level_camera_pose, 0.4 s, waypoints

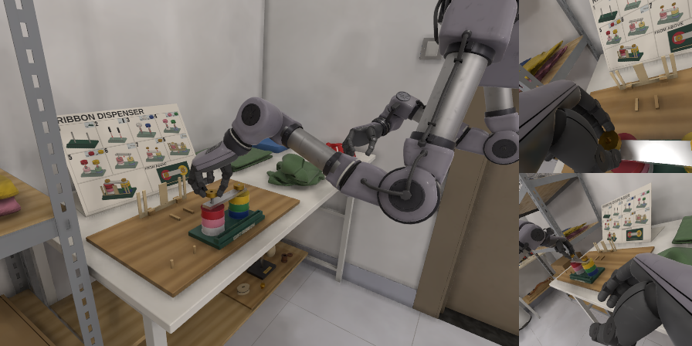R 322 262 912, -22 50 -84, -97 0 25, 29, tips 15 25 125, 22 69 126, 5 69 125, -13 70 122, -33 70 109. L -108 302 670, -5 99 10, 99 6 -9, 21, tips 15 -25 124, 22 -62 125, 5 -62 125, -12 -43 56, -28 -40 51. Base. Camera 437, 1 35 94, 100 -3 0
R580566478478550416403500525029t500500500i500500500m500500500r500500500l500500500 L473576417495599510599506491021t500500500i500500500m500500500r500500500l500500500 B500500500

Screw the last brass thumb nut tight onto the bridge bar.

Rm500499500 L473575417495599509599506491006t501488498i500506498m500506498r500501500
